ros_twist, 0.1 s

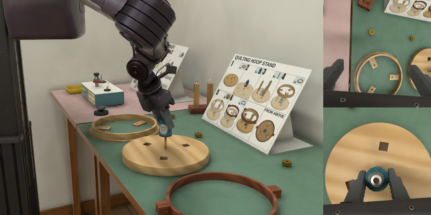R 368 -48 113, 36 22 -91, 54 -84 0, 35. L 314 391 325, 39 -20 -90, 24 -92 31, 110. Base. Camera 218 -1120 471, 12 95 -27, 99 -13 0

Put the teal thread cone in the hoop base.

right_twist: {linear: {x: -0.004, y: -0.003, z: -0.019}, angular: {x: 0.00, y: 0.00, z: 0.00}}
right_gripper: {position: 0.025}
left_twist: {linear: {x: 0.000, y: 0.000, z: 0.000}, angular: {x: 0.00, y: 0.00, z: 0.00}}
left_gripper: {position: 0.110}
cmd_vel: {linear: {x: 0.000, y: 0.000}, angular: {z: 0.00}}
